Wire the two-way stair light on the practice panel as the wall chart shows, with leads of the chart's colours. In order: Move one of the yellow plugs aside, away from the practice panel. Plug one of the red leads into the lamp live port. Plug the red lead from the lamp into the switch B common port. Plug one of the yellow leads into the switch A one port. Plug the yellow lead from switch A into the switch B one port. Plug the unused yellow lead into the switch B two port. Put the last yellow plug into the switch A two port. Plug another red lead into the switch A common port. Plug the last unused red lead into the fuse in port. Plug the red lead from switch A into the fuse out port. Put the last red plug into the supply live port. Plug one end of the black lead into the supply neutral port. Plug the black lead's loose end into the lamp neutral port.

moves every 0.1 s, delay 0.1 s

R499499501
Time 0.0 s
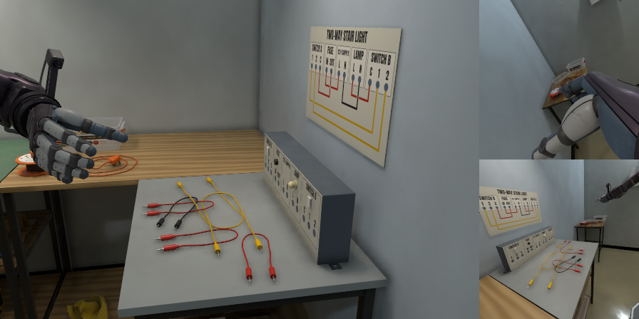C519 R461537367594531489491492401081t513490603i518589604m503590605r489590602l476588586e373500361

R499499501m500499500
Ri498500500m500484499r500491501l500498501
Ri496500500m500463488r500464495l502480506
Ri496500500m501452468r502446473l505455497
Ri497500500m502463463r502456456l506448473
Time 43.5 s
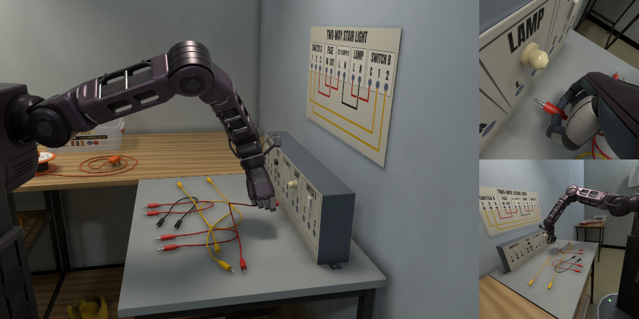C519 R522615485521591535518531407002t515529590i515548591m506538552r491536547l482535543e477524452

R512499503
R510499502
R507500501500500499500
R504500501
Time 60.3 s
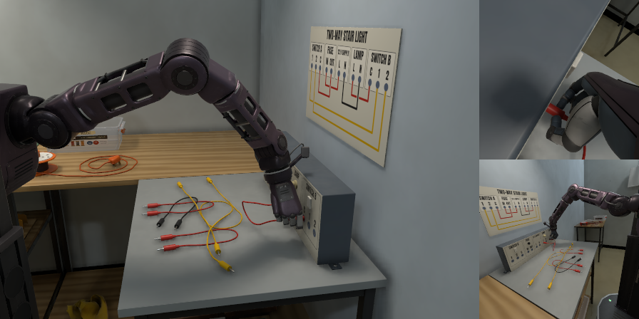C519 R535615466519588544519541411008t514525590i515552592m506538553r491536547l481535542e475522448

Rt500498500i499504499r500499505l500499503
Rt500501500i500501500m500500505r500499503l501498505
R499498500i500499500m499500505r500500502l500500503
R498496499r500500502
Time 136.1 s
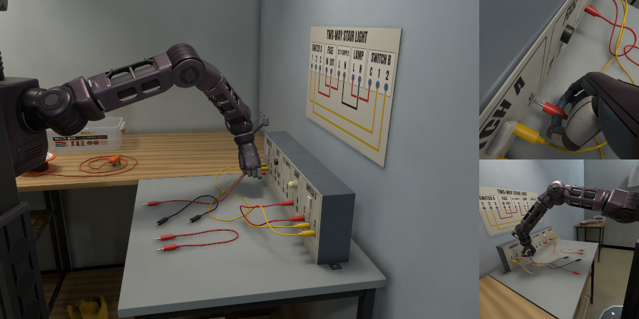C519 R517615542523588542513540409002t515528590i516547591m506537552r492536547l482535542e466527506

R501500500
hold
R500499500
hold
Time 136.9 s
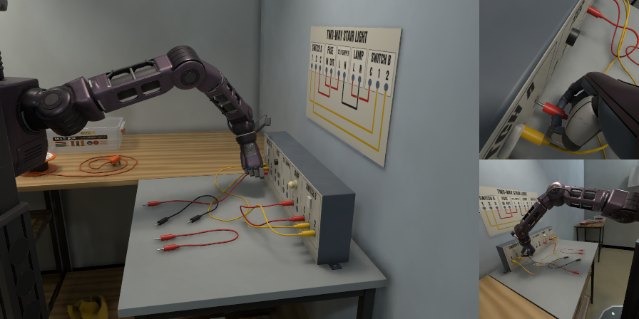C519 R518615543523588542513540409002t515528590i516547591m506537552r492536547l482535542e466528506

R503499500t503524484i505478482
R505499501t504525483i506476481
R506499502t504526482i506476480
R506499503
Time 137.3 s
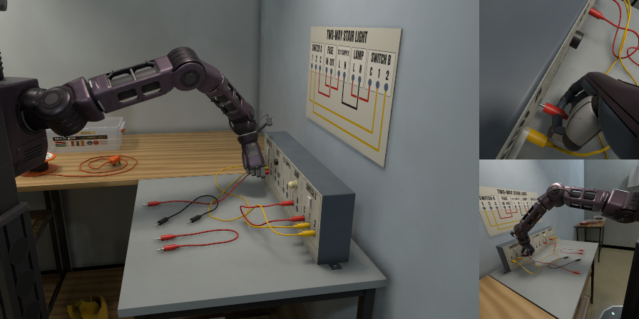C519 R520615543523588542513540409001t514529590i515548592m506537552r492536547l482535542e467529507

R507499503i506476479
R508499504
R508499504
R505498504501499500500
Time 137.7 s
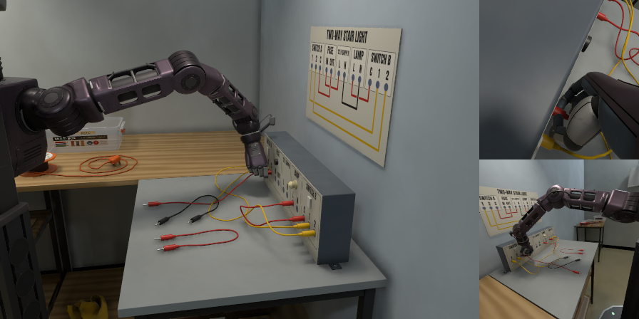C519 R522615544523588542512540409000t512530590i515548592m506537552r492536547l482535542e467531508

hold
Rt507523483i507474478
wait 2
R503499502
R501500501
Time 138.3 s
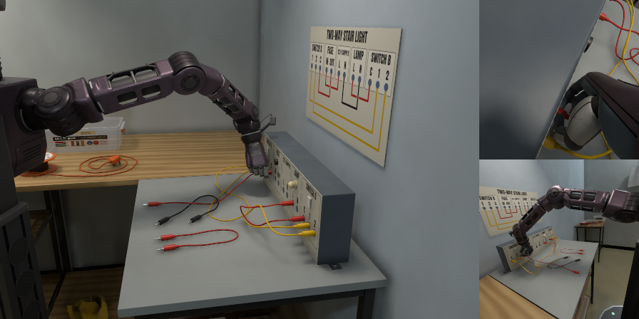C519 R522614544523588542512541409000t512531590i515549592m506537552r492536547l482535542e467532507

R499500500
R497500499
R497500499
R497500498
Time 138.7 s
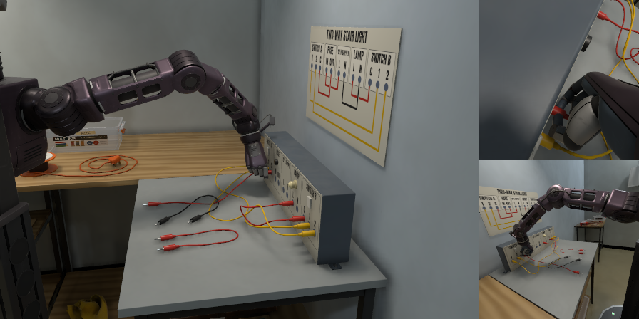C519 R522615544523587543513541410000t513530590i515548592m506537552r492536547l482535542e467531507

Rt505524481i506475479
hold
hold
Rt502514492i503485491
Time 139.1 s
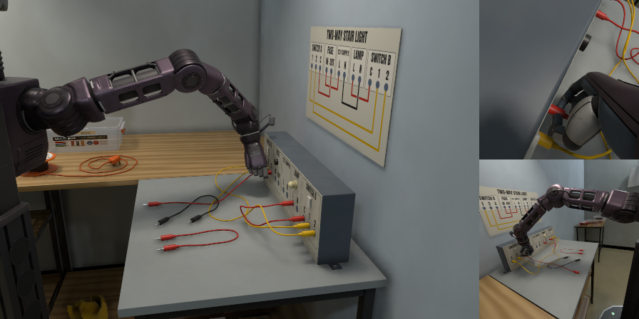C519 R521615543523587543513541410000t514530590i516548592m506537552r492536547l482535542e467530507

Rt499500500i500499500
Rt500498500i500502500
Rt500496500i499504500
Rt500495500i499507499m500499502r500500501l500500501
Rt500496500m500499506r500497503l500498504
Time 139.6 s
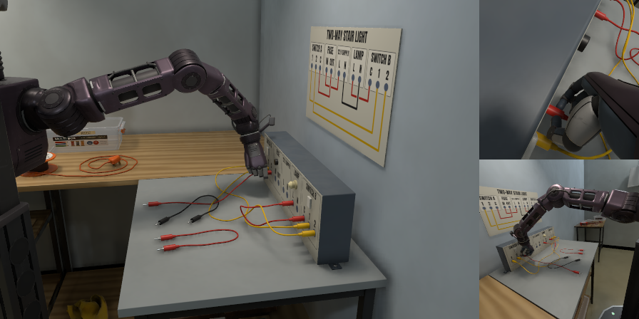C519 R521615543523588543513541410005t514526591i515550592m506537552r492536547l482535542e467530506

Ri500503500m500499507r500498505l500499503
Rt501500500m500500507r500499503l501499505
R498498500r500500502
R497496499r500500502l501499503
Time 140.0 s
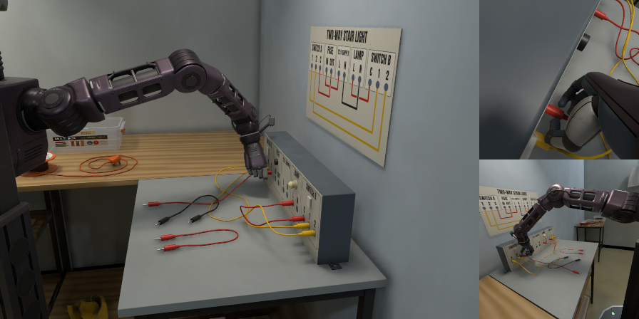C519 R521615543523588543513541410011t514523591i515555592m506536559r492534551l482534546e467530506

R495493496t500501500m499500501l500499502
R492489493r500500502
R488486491499502500500m500500501r500500502l500500501
R482485487499505500500
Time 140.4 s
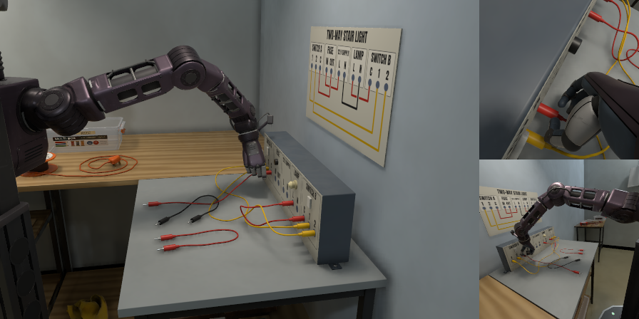C519 R520612542523587543513541410010t515524591i515555592m505536562r492533553l482532549e467527504

R478488482499511500500t500498500i500502500
R476492478498517499500r500500501
R477496475496523499500
R478498472495528500500
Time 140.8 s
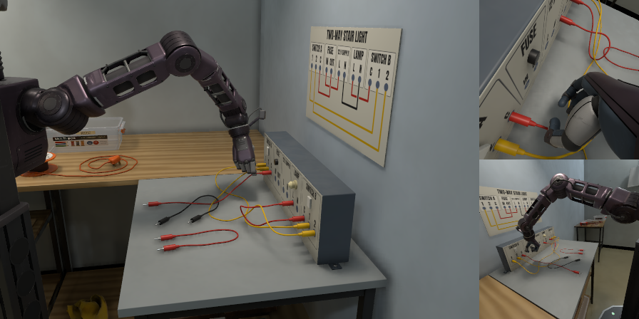C519 R512608535529588538500539408011t515523591i515556592m505536562r492533555l482533550e464518501

R480500470495531501500
R481501469495532501500
R481501469495532501500e499498501
R481501469495533502500e500499498
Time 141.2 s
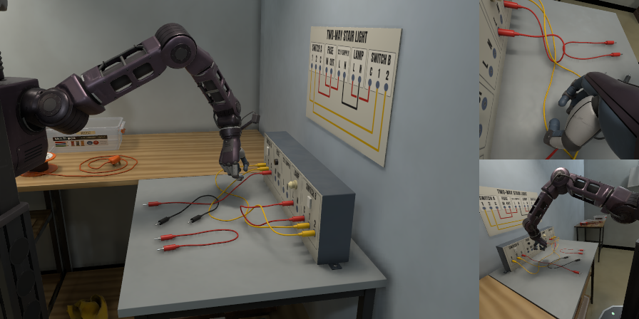C519 R504608522541590517462534414012t515522591i515557592m506536562r492533555l482533550e462515501

R481502469496533502500e502501494
R482502469496533503500e504502490
R482501469497533503500
R482501469497533503500
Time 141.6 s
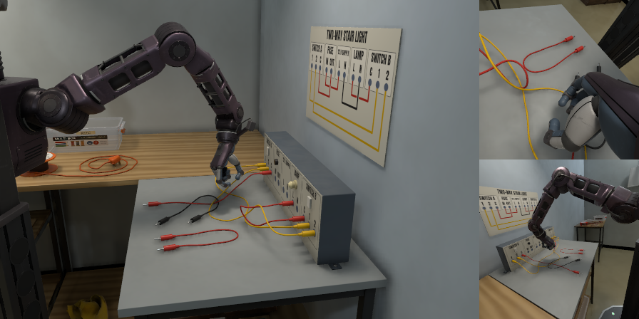C519 R497609508540591492426528439012t515522591i515557592m506536562r492533555l482533550e462514499

R482502469497532504500
R482502469497532505500
R483501469498532504500
R483501469498532504500
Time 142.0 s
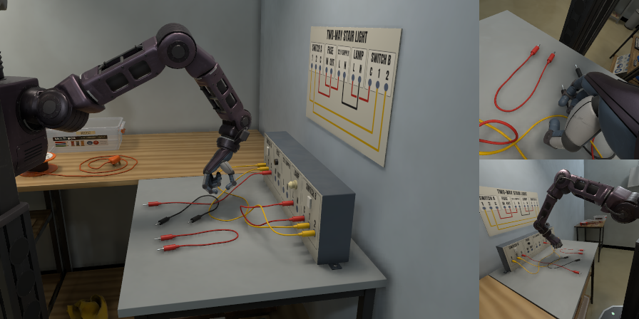C519 R490609494527592472405521479012t515522591i515557592m506536562r492533555l482533550e464514492

R483501469499532504500
R483501468500533505500
R483501468500532505500
R483501468500532504500
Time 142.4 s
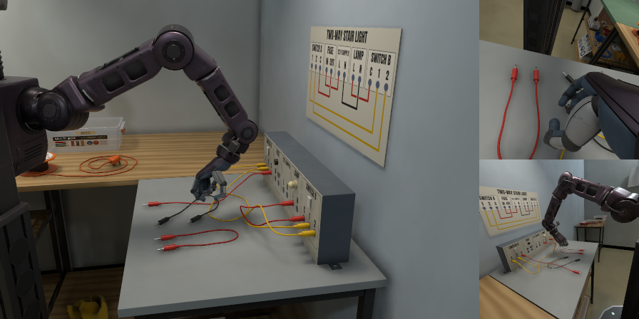C519 R482610481505593463404515525012t515522591i515557592m506536562r492533555l482533550e464515483

R482501468501532504500
R482502468502532504500
R484504471502532504500
R487506475502532504500
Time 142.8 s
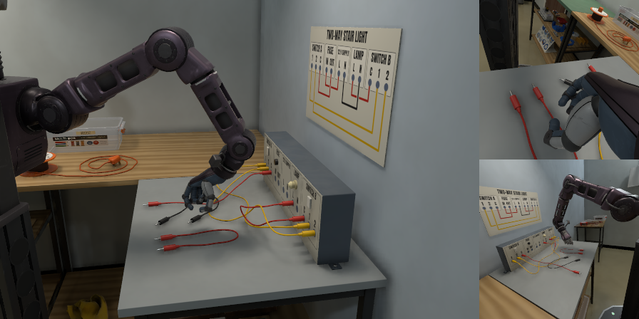C519 R474611466481593469429508569012t515522591i515557592m506536562r492533555l482533550e464516471

R491508482503528504500
R494510488503524503500
R496509494502518502500
R498506498501512501500
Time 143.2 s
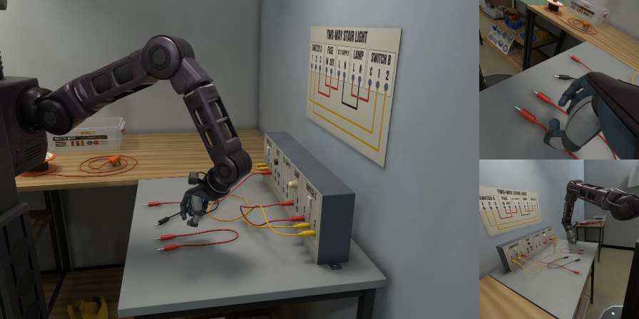C519 R470615459466593484460501592012t515522591i515557592m506536562r492533555l482533550e465521464

R499504500501507501500
hold
hold
hold
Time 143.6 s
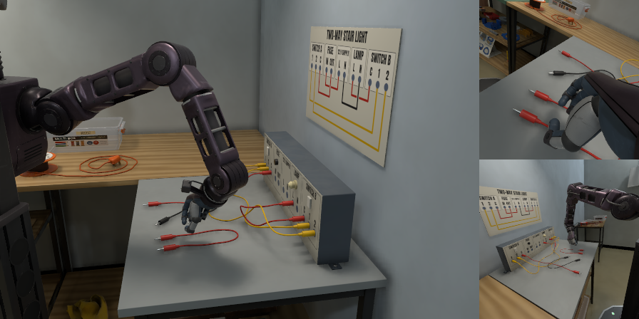C519 R470616459464593488468500595012t515522591i515557592m506536562r492533555l482533550e465522463

R497502501
R494505500
R490511498
R486516497
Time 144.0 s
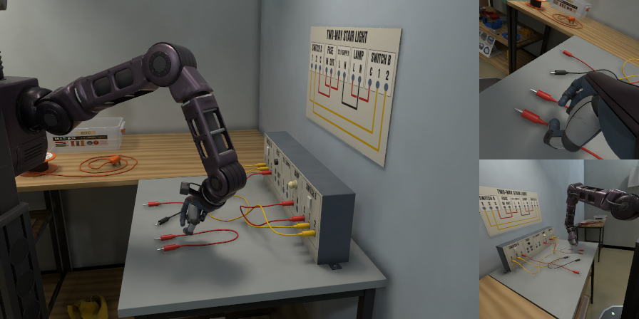C519 R469618459464593488468500595012t515522591i515557592m506536562r492533555l482533550e465523463

R485520497500500499500
R486520497
R490517498
R493513499499500500500t500505500i500495500
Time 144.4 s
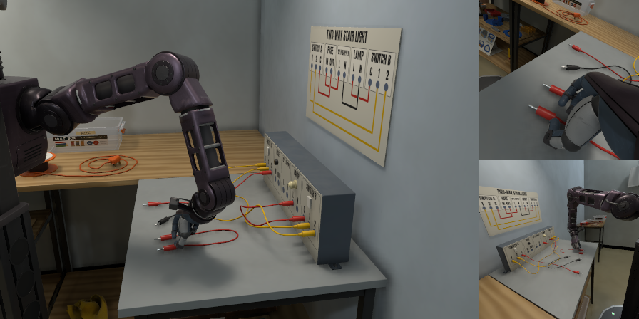C519 R463626457465593488468500595012t515522591i515557592m506536562r492533555l482533550e467527462

R496508501
R498504501i500495500
R499502501i501495500
Rt500501500i501495500
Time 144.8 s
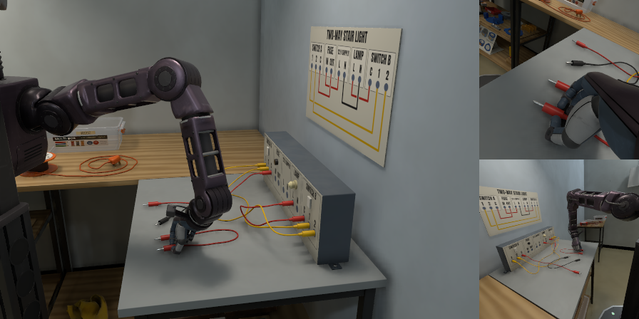C519 R462629457465593488468500595005t515527591i515552592m506536562r492533555l482533550e467530462

Rt500501500i501495500
Rt500501499i500497498
Rt501508495i501492494m500500498r500501498l500500498
R499499500t502514491i503487490m500500497r500500497
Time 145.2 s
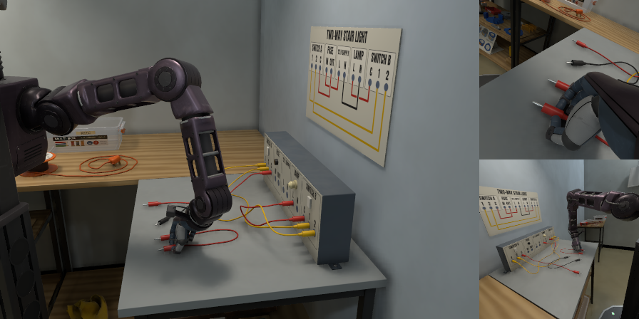C519 R462629457465593488468500595003t515527590i515548591m506536562r492534555l482533550e468531462

R499498500t502516491i503486491l501500498
R499495501t502516492i503485491m500500497r500500498l501501498
R499491501m500500497r500500498
R499488501r500500498l500500498
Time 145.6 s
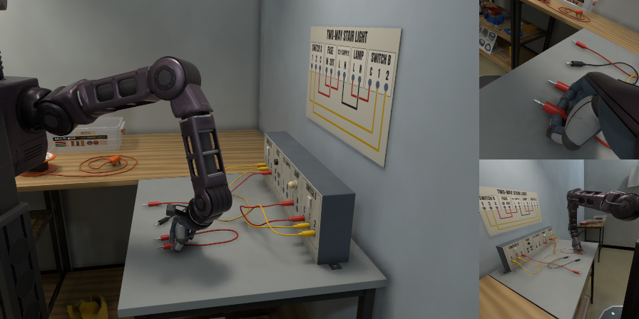C519 R462628457465593488468500595002t515528589i516548591m506537559r492534552l483533547e467530462

R499485501m500500497r500500498l500500498
R499484501
R499485501i503484490m500500497r500500498l500500498
R500488501
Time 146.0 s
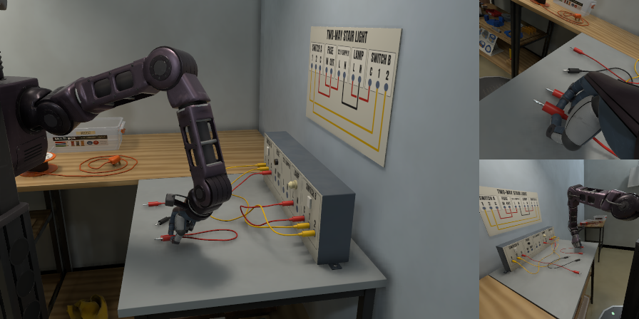C519 R462622457465593488468501595001t515528590i516548591m506537555r492534550l482533545e466525462

R500493501
R499497501t502516491m500501499r500501499l500501499
hold
hold
R499497501
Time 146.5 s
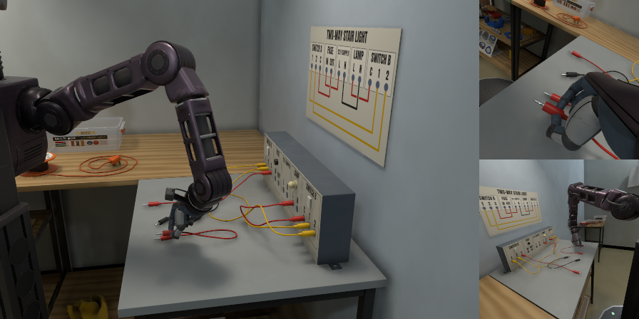C519 R462620457465593488468500595002t515528590i516547592m506537553r492534548l482534544e465522463

R500493501r499501499l500501499
R501489504500497500500
R502486507499493499500
R506482512498488499500
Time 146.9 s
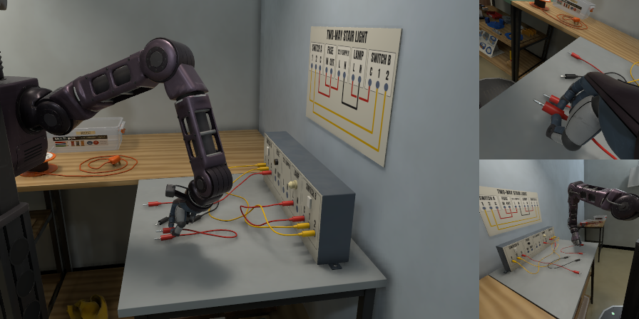C519 R463617457465593487467501594002t515528590i516547592m506538553r491535548l482535543e464520463

R509480516498483499500
R512480522498478498500
R514482526498473497500
R515484529497470497500
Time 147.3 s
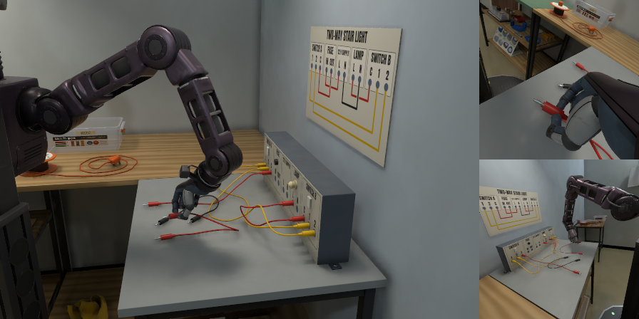C519 R466610463471593477446504584002t515528590i516547592m506538553r491535547l482535543e462513469

R516487529497469496500
R517489530498468496500
R516491530499467496500
R516493529500468496500
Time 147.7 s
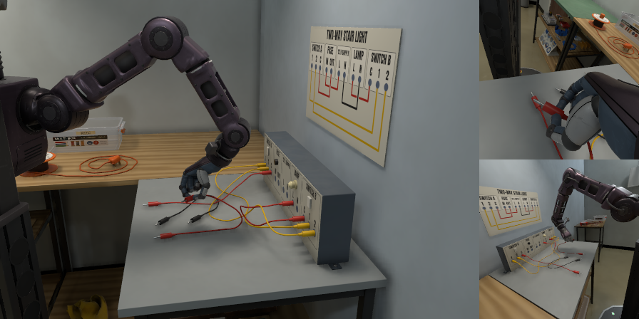C519 R474604474489593464415510552002t515528590i516547592m506538553r491535547l482535543e461509480

R516494529500467495500
R516495529501468495500
R516495529501468495500
R517496528501468495500e496499523
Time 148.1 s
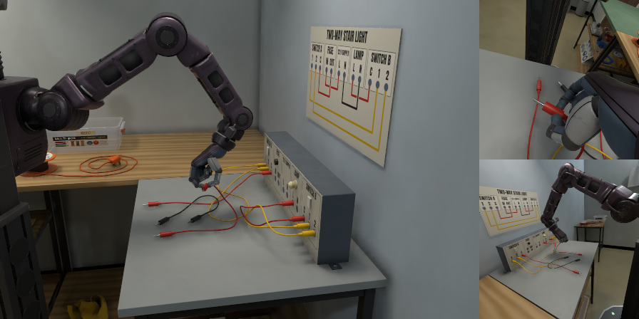C519 R481602486512593465402516509002t515528590i516547592m506538553r491535547l482535543e460508489

R517498528502468495500
R517498528502467496500
R517499527503467496500
R516500527503468497500
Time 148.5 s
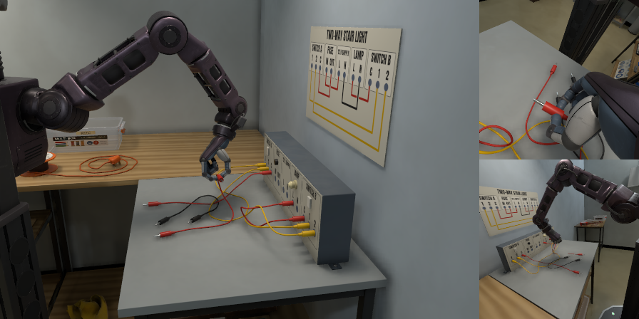C519 R489601499532592477410522464002t515528590i516547592m506538553r491535547l482535543e458507497

R516501527504468497500
R517502527504467497500
R517504526504468497500
R517506526504468498500
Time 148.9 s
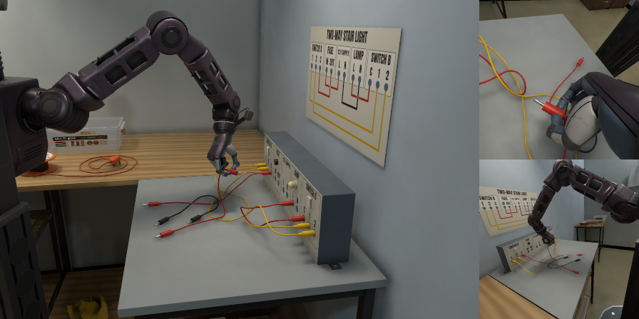C519 R497601511541591499437528428002t515528590i516547592m506538553r491535547l482535543e457507501

R518508526505468498500
R518510523505470499500
R518511520504472499500
R518512516504475500500e509513499
